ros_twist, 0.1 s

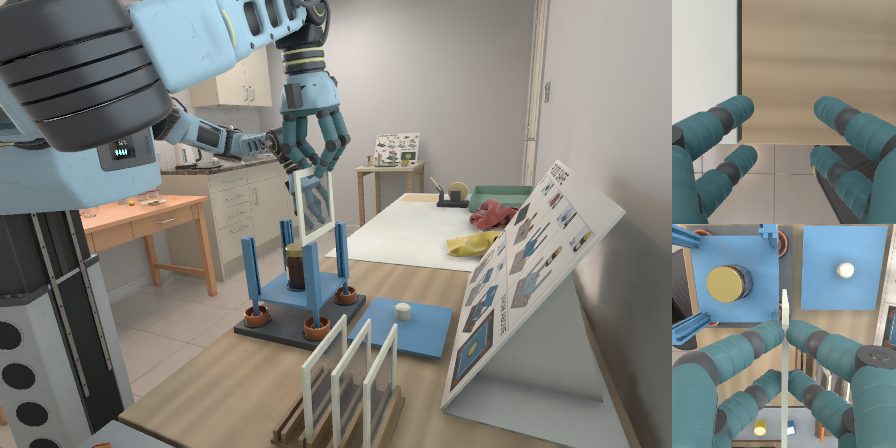R 462 -130 295, 7 11 -99, 89 -46 1, 0, tips 19 -6 130, 19 8 130, -19 7 131, -19 -7 130. L 456 194 130, 35 -18 -92, -47 -88 -1, 36, tips 19 26 131, 19 -26 131, -19 -26 131, -19 26 131. Base. Camera 459 -677 349, 4 96 -26, 100 -6 -6

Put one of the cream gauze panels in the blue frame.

right_twist: {linear: {x: 0.028, y: 0.114, z: -0.015}, angular: {x: 0.00, y: 0.00, z: 0.00}}
right_gripper: {position: 0.000}
right_thumb: {thumb_x: 0.000, thumb_y: 0.000, thumb_z: 0.000}
right_index: {index_x: 0.000, index_y: 0.000, index_z: 0.000}
right_middle: {middle_x: 0.000, middle_y: 0.000, middle_z: 0.000}
right_ring: {ring_x: 0.000, ring_y: 0.000, ring_z: 0.000}
left_twist: {linear: {x: 0.000, y: 0.000, z: 0.000}, angular: {x: 0.00, y: 0.00, z: 0.00}}
left_gripper: {position: 0.036}
left_thumb: {thumb_x: 0.000, thumb_y: 0.000, thumb_z: 0.000}
left_index: {index_x: 0.000, index_y: 0.000, index_z: 0.000}
left_middle: {middle_x: 0.000, middle_y: 0.000, middle_z: 0.000}
left_ring: {ring_x: 0.000, ring_y: 0.000, ring_z: 0.000}
cmd_vel: {linear: {x: 0.000, y: 0.000}, angular: {z: 0.00}}
